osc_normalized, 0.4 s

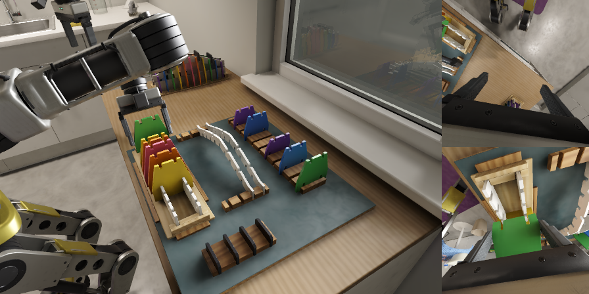R 343 -205 108, -22 -47 -86, 91 -42 0, 96. L 390 104 294, 0 0 -100, 0 100 0, 110. Base. Camera 1 -747 528, 60 51 -61, 62 -79 -5

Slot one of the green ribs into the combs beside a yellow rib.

[-0.002, -0.001, -0.155, 0.000, 0.000, 0.000, -0.57, 0.000, 0.000, 0.000, 0.000, 0.000, 0.000, -1.00, 0.000, 0.000, 0.000]
